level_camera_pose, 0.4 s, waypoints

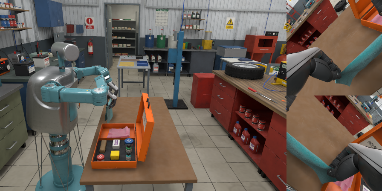R -241 619 1439, -22 98 -1, 97 22 5, 0, tips 15 32 124, 19 46 124, 4 47 125. L -253 619 1643, -22 98 -1, -98 -22 -5, 0, tips 14 -36 125, 21 -47 125, 4 -47 124. Base. Camera 1580, 1 34 94, 100 -3 0
R440655610478598499597522505000t500500500i500500500m500500500 L437655661478598499402478495000t500500500i500500500m500500500 B500500500

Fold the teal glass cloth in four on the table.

R438651609474597499597526506000t502516495i500490496m500496498 L434651660474597499404474495000t502480493i498510496m500503499
